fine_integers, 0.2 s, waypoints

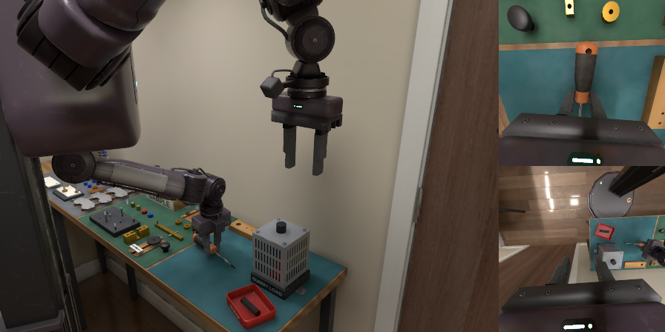R 400 -186 422, 0 0 -100, -51 86 0, 46. L 309 208 23, -2 5 -100, 93 37 0, 26. Base. Camera 116 -721 647, 30 88 -36, 94 -33 -1
39991,-18586,42174,-8373,30270,3,4582,30934,20799,2328,-17365,-25604,-406,2629,0,0,0

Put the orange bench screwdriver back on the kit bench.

40025,-18591,42110,-8374,30275,12,4582,30972,20806,1774,-17417,-25604,-457,0,-2,2,-1
